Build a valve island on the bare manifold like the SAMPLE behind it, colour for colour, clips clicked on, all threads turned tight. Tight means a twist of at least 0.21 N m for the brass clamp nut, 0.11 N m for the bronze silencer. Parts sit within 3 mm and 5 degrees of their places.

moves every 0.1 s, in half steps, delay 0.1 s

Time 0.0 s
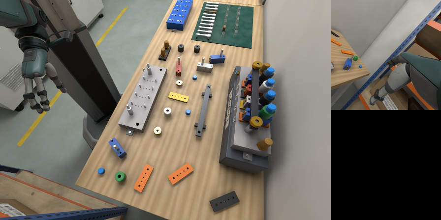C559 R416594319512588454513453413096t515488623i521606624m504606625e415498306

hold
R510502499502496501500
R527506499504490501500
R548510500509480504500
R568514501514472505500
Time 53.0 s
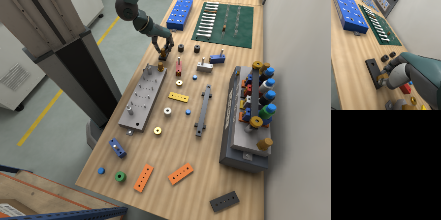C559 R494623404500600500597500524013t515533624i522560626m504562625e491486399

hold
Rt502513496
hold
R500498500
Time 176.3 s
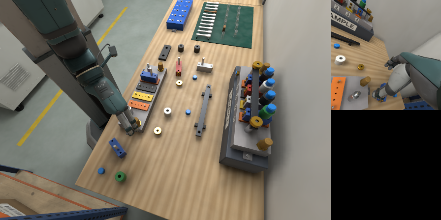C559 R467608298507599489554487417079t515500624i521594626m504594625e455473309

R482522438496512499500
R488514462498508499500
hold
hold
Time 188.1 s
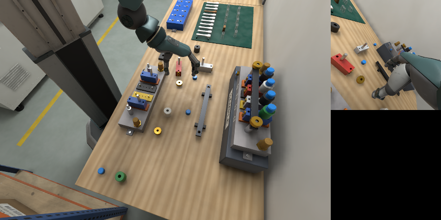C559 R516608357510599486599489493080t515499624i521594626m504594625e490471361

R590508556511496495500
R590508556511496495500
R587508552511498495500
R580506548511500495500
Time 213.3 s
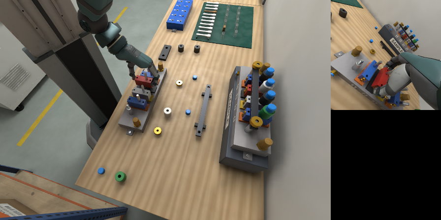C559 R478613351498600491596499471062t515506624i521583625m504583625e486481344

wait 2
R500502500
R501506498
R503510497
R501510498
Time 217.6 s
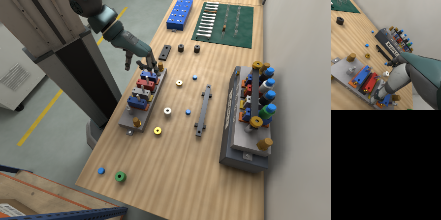C559 R479601350498600491596499471070t515488623i515603624m506543577e484467345

R511498495t500511501i500487501
R530496486
R554498476500500498500t500514501i500488500
R577500468t500512500i500491499
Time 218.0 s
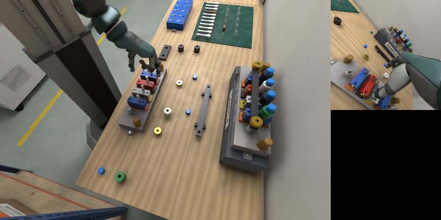C559 R486601347498600490596499471049t515502625i515589626m507543574e483465346

R590504463t500512500i500489500
R597512461500500498500t500512500i500488500
R597520461t500511500i500488500
R597524461500500498500t500510500i500495500
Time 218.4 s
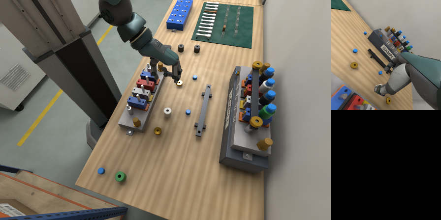C559 R507604339499600491596498471028t515516625i515574625m507543574e482463347

R597524459t500508500i500495500
R597524459499500496500t501507499i501489498m500500499
R592528462t500502500i500498500m499500500
R582534467t501511498i501489498m500500499
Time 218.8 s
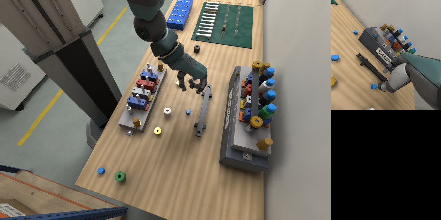C559 R527610331500600490596497471017t515523624i516568625m506543574e484470346

R560542477t499499500i499504501m500500501
R532550488
R511552495
R502546500t500498500
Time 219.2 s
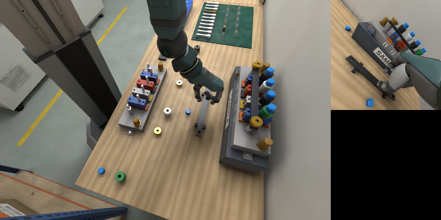C559 R533619328501600490596497471019t515523624i515570626m506543575e487481345

R500532500
R500516500
R498504500
hold
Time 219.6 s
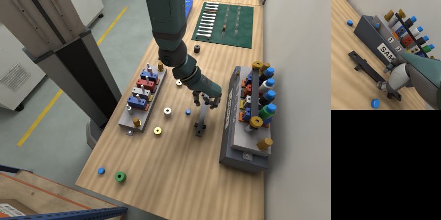C559 R533623328501600490596496471019t515523624i515571626m506543575e487485345

hold
hold
R500510500
R498520500
R498524500
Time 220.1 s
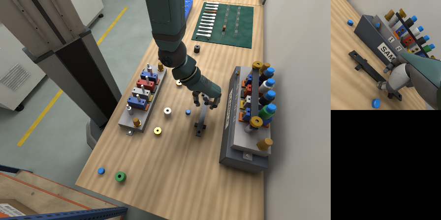C559 R533625328501600490596496471019t515523624i515571626m506543575e487487345

R498522499
hold
R498504500
hold
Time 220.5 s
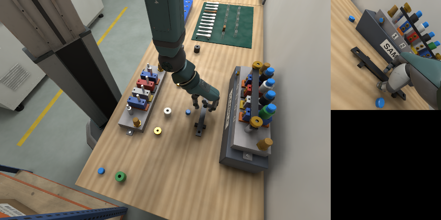C559 R532628328501600490596496471019t515523624i515571626m506543575e487490345

hold
Rt500504501i500494500
hold
Rt500505500i500494500
Rt500506500i500494500
Rt500506500i500494500
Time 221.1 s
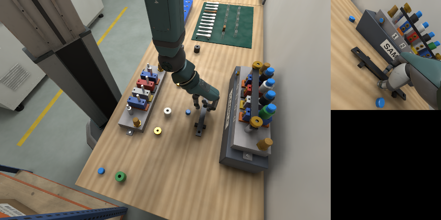C559 R532628328501600490596496471010t515528625i515564626m506543575e487490345

hold
Rt500505500i500500499
Rt500505498i501493498m500500499
Rt501514495i502484495m500500497
Rt502521492i504476491
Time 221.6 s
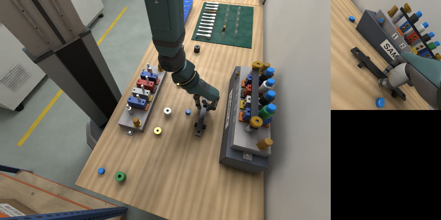C559 R532628328501600490596496471005t515532625i515561626m506543574e487490345

Rt502523491i504476490m500500497
Rm500500497
Ri503477490m500500497
Rm500500497
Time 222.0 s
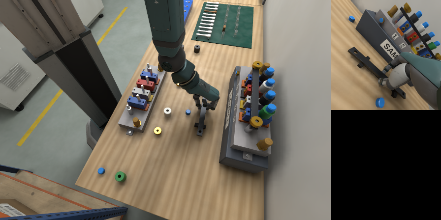C559 R532628328501600490596496471003t515533624i524559626m507543570e487490345

Rt505521492i497476489m500500497
R498496500
R490484502t510522492i501476490m500500497
R477470506
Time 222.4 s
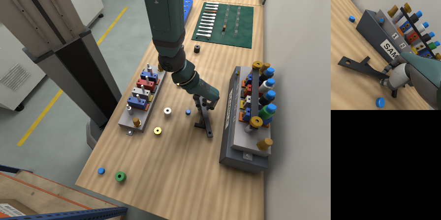C559 R532627328501600490596496471003t513533624i518559626m507544566e487489345

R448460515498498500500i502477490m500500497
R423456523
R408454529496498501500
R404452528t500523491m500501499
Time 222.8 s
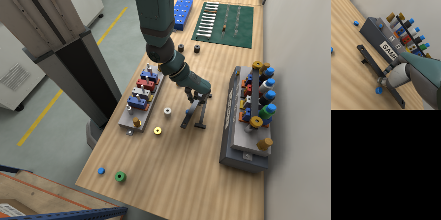C559 R520619332501599489596496472004t520533624i515559626m507544564e486479344

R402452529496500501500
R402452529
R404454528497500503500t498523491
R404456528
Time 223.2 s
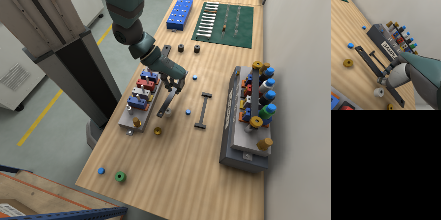C559 R497608339501599486596496473000t519541622i517550623m507545563e483470343

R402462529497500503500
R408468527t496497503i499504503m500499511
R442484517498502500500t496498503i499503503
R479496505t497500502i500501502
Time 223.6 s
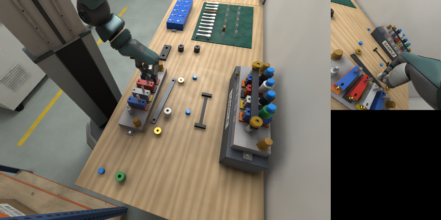C559 R480601344500599484596496472000t516539624i516554625m507543571e482469341

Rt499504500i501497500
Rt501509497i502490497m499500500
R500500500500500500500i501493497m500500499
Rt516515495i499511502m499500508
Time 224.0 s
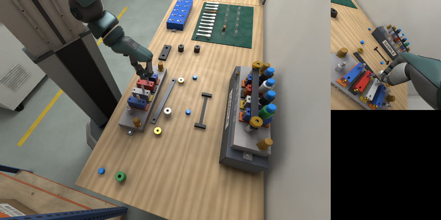C559 R480602344500599484596496472000t516541624i517552626m506543573e482469341

Rt536527486i498548500m498513536
Rt543538473i505575483m497559551
Rt529541463i508572470m499602522
Rt506538462i509542475m500588495
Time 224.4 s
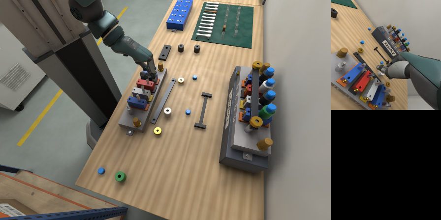C559 R480602344500599484596496472019t563579599i520624614m503601627e482469341

Rt495525475i506516487
Rt495510489i503504496
Rt502496503i497487511m500494504
Rt498483511i491456526m499447517
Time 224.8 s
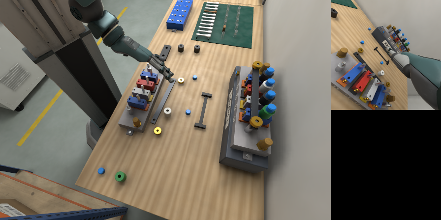C559 R480602344500599484596496472026t559602574i525640601m504647609e482469341

Rt488470513i492425525m501408494
Rt474461506i496425511m502415461
Rt469460495m502454455
Ri501480496
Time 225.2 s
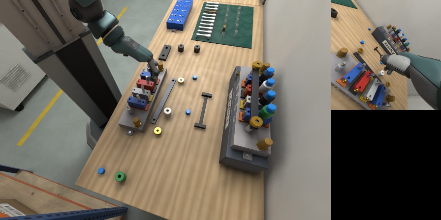C559 R480602344500599484596496472000t541567588i516560628m505549594e482469341

Rt486484495m501498493
Rt494496497i501497499m500499498
R501498496500502500500t496497499m500500495
R503498487505508503500t498498499m500500495
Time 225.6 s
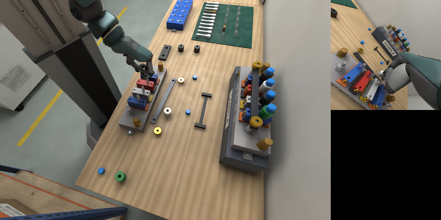C559 R480602344500599484596496472000t523546581i517549625m506543579e482469341

R506500474509514504500i500499500
R511504460514522507500
R514514449517528508500
R513530443519532510500
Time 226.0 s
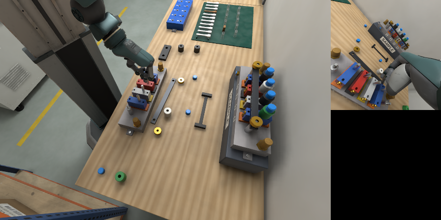C559 R482603337494600494591503458000t521544580i517548625m506544575e478464336

R512544439519532510500
R513552439519532510500
R512556439519532510500
R511556444517530508500
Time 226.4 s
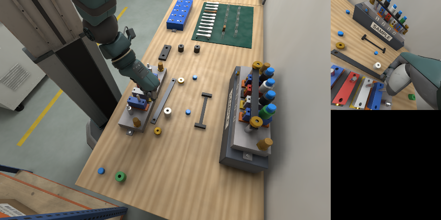C559 R484613325487599510578516439000t521544580i517548625m506544575e474469328

R508552451514524507500
R507546463510518506500
R504536476507512502500
R501518489
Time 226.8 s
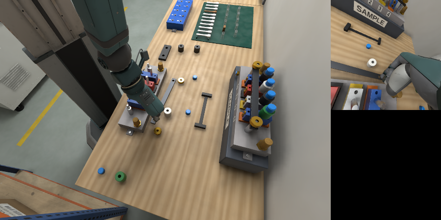C559 R486622318485597520568525431000t521544580i517548625m506544575e472477324

R499504496
hold
hold
hold
